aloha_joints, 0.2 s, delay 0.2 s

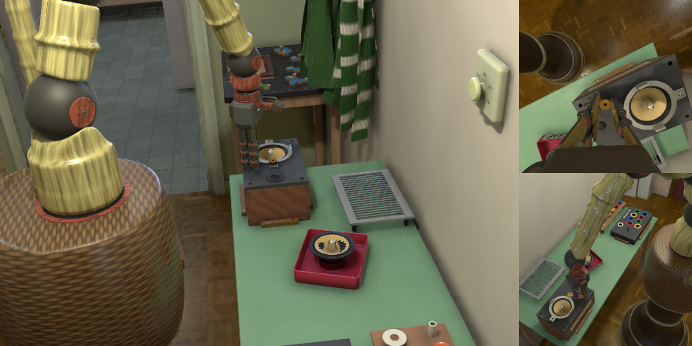R joints -40 22 41 92 0 25 -108, 430 338 156, 0 0 -100, 53 85 0, 21. Torso joints 371. Base. Camera 187 -1089 956, 15 85 -50, 97 -22 -7
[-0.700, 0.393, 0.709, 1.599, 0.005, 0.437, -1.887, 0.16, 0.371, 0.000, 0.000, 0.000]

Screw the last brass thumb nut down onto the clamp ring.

[-0.722, 0.412, 0.663, 1.545, 0.002, 0.516, -2.184, 0.13, 0.371, 0.000, 0.000, 0.000]
